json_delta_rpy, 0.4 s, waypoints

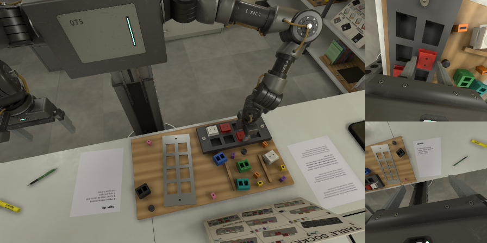R 367 -202 428, 0 0 -100, 0 -100 0, 110. L 314 468 67, 0 0 -100, 100 1 0, 48. Base. Camera 745 130 935, -54 7 -84, 20 98 -4

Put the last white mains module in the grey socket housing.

{"right": {"position": {"x": 0.0, "y": -0.1, "z": 0.0}}, "left": {"position": {"x": 47.2, "y": 33.9, "z": 18.6}, "rotation": {"roll": 0.0, "pitch": -0.1, "yaw": 6.9}, "grip": 0.49}}
